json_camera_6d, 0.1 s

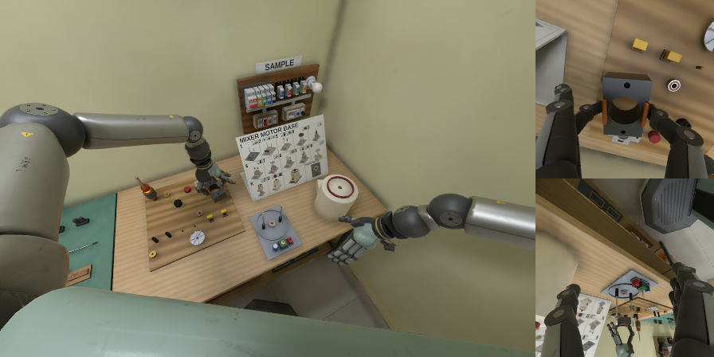R 245 203 637, -44 42 79, -36 72 -59, 126, tips 0 -75 145, 23 74 147, 0 74 147, -23 74 146. L -229 42 803, 1 61 79, -79 50 -37, 52, tips 0 36 144, 23 -83 144, 0 -34 146, -23 -87 141. Base. Head 7 51. Camera 1571, 0 -63 -78
{"right": {"position": [0.245, 0.203, 0.637], "rotation": [0.821, 0.546, 0.168, -0.360, 0.723, -0.589], "gripper": 0.126, "thumb": [0.000, -0.075, 0.145], "index": [0.023, 0.074, 0.147], "middle": [0.000, 0.074, 0.147], "ring": [-0.023, 0.074, 0.146]}, "left": {"position": [-0.229, 0.042, 0.803], "rotation": [0.619, 0.617, -0.486, -0.785, 0.496, -0.370], "gripper": 0.052, "thumb": [0.000, 0.036, 0.144], "index": [0.023, -0.083, 0.144], "middle": [0.000, -0.034, 0.146], "ring": [-0.023, -0.087, 0.141]}, "base": [0.000, 0.000, 0.000], "head": [0.115, 0.890]}

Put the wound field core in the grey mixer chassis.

{"right": {"position": [0.245, 0.203, 0.637], "rotation": [0.821, 0.546, 0.168, -0.360, 0.724, -0.589], "gripper": 0.126, "thumb": [0.000, -0.076, 0.145], "index": [0.023, 0.074, 0.147], "middle": [0.000, 0.074, 0.146], "ring": [-0.023, 0.074, 0.146]}, "left": {"position": [-0.229, 0.011, 0.764], "rotation": [0.619, 0.617, -0.486, -0.785, 0.496, -0.371], "gripper": 0.038, "thumb": [0.000, -0.006, 0.127], "index": [0.023, -0.088, 0.140], "middle": [0.000, 0.024, 0.113], "ring": [-0.023, -0.088, 0.141]}, "base": [0.000, 0.000, 0.000], "head": [0.115, 0.890]}
